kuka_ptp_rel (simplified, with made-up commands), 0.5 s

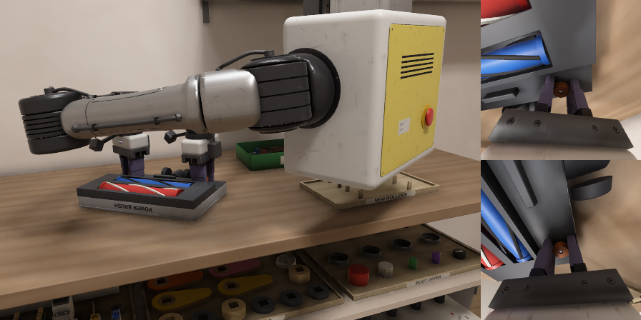R joints 80 4 -91 107 80 -92 86, 366 92 46, 0 0 -100, 29 -96 0, 24. L joints 82 36 -89 95 83 -87 -35, 553 164 46, 0 0 -100, 100 -7 0, 25. Torso joints 243. Base. Camera -334 731 352, 64 -72 -27, -75 -66 -3

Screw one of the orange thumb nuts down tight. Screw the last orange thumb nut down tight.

R: PTP_REL {A1 -2.86, A2 0.05, A3 2.64, A4 0.06, A5 -2.05, A6 -2.85, A7 57.23}
R: GRIP(0.0)
L: PTP_REL {A1 0.66, A2 0.01, A3 -1.01, A4 -0.09, A5 0.63, A6 0.71, A7 -59.36}
L: GRIP(0.0)
